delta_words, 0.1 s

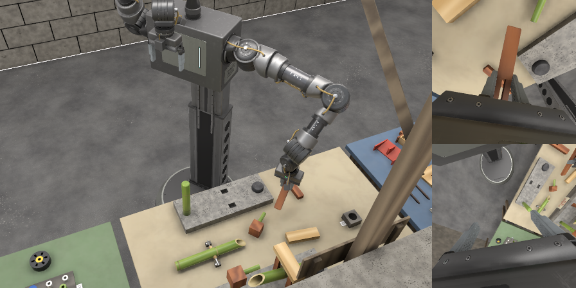R -156 897 1259, 0 100 0, 88 0 -47, 110. L 340 1402 1096, 7 99 16, -89 -2 46, 29. Base. Camera 1551, 2 72 69, 100 -3 0

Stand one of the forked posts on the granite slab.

R near 1 tipaway 0 L left 69 up 12 away 13 tipaway 15 ccw 16 tipright 6 close 13 B500500500
